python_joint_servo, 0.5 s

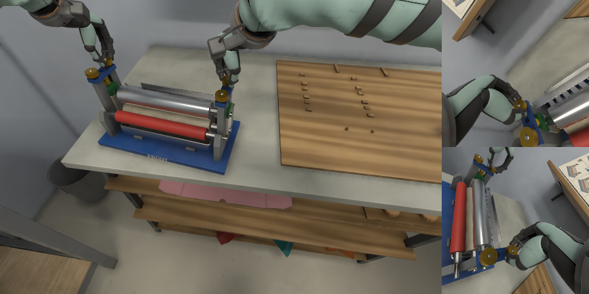R joints 117 51 -73 100 101 -87 78, 582 -13 175, 5 -4 -100, 90 43 3, 16, tips 13 27 103, 18 56 105, 3 56 105. L joints 101 71 -60 88 103 -88 64, 662 254 175, 1 0 -100, -100 8 -1, 16, tips 12 -23 104, 17 -52 104, 3 -52 104. Torso joints 126. Base. Head 0 34. Camera 233 1 402, 62 0 -78, 0 -100 0
right.servo_j([2.045, 0.884, -1.268, 1.737, 1.766, -1.512, 1.362])
right.gripper.move(0.016)
right.move_thumb(0.013, 0.027, 0.103)
right.move_index(0.018, 0.056, 0.105)
right.move_middle(0.003, 0.056, 0.105)
left.servo_j([1.761, 1.247, -1.056, 1.544, 1.791, -1.543, 1.112])
left.gripper.move(0.016)
left.move_thumb(0.012, -0.023, 0.104)
left.move_index(0.017, -0.052, 0.104)
left.move_middle(0.003, -0.052, 0.104)
torso.move(0.126)
base.move(0.000, 0.000, 0.000)
head.move(0.000, 0.601)

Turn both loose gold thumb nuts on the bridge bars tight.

right.servo_j([2.327, 0.680, -1.597, 1.572, 2.031, -1.890, 2.285])
right.gripper.move(0.001)
right.move_thumb(0.016, 0.051, 0.093)
right.move_index(0.017, 0.038, 0.098)
right.move_middle(0.004, 0.047, 0.101)
left.servo_j([1.657, 1.146, -0.842, 1.221, 2.244, -1.609, 0.087])
left.gripper.move(0.001)
left.move_thumb(0.015, -0.046, 0.096)
left.move_index(0.017, -0.039, 0.100)
left.move_middle(0.004, -0.048, 0.102)
